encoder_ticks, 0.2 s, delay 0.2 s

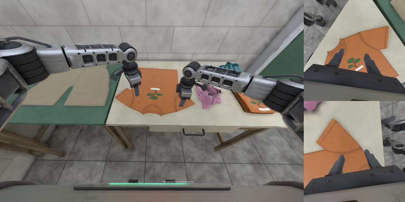R joints 68 34 -86 81 74 -79 -36, 492 -173 867, 0 0 -100, -100 10 0, 62. L joints 86 22 -101 76 89 -77 -6, 511 97 936, 0 0 -100, 88 48 0, 62. Torso joints 475. Base. Head 0 52. Camera 115 0 1341, 62 0 -79, 0 -100 0
2826,2432,1068,2971,2884,1146,1637,62,3029,2298,904,2917,3063,1167,1976,62,475,0,0,2048,2049,2639

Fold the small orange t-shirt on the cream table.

2800,2416,1061,2941,2863,1179,1629,52,2961,2311,889,2865,3029,1224,1743,51,475,0,0,2048,2049,2639
